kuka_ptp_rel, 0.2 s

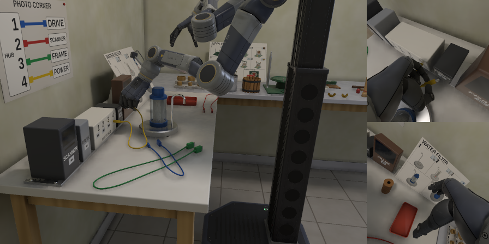R joints -40 68 79 131 -41 -106 -74, 392 -279 310, 0 0 -100, 100 0 0, 96, tips 15 -12 123, 21 106 124, 4 106 125, -13 107 122, -28 104 102. L joints 17 32 -59 76 -2 -78 108, 564 82 88, 22 -37 -90, -54 -82 20, 0, tips 17 -34 106, 19 -55 108, 7 -45 63, -10 -43 56, -22 -42 51. Torso joints 666. Base. Camera 208 1183 433, 11 -94 -33, -99 -13 2

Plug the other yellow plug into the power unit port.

L: PTP_REL {A1 -0.20, A2 0.11, A3 0.07, A4 -0.17, A5 -0.01, A6 -0.07, A7 0.25}
L: GRIP(0.2)
L: SET_middle({middle_x 0.0, middle_y 0.5, middle_z 1.5})
L: SET_ring({ring_x 0.1, ring_y 0.7, ring_z 1.3})
L: SET_little({little_x 0.4, little_y 0.5, little_z 1.2})
